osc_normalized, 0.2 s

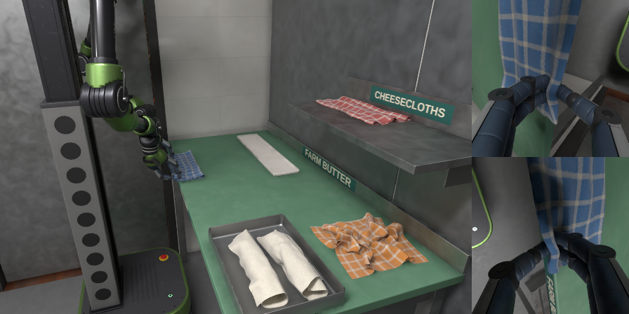R 229 -58 810, 62 0 -79, 79 0 62, 1, tips 0 -7 146, 12 11 148, -12 12 148. L 233 158 810, 62 0 -78, -78 0 -62, 6, tips 0 14 145, 12 -9 148, -12 -9 147. Base. Camera 103 -1269 1393, 28 88 -39, 95 -31 -1

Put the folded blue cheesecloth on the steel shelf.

[0.000, 0.000, 0.000, 0.000, 0.000, 0.000, 1.00, 0.000, 0.074, -0.048, 0.000, -0.055, -0.035, 0.000, -0.062, -0.036, 0.000, 0.000, 0.000, 0.000, 0.000, 0.000, 1.00, 0.000, -0.087, -0.046, 0.000, 0.072, -0.030, 0.000, 0.068, -0.034, 0.000, 0.000, 0.000]
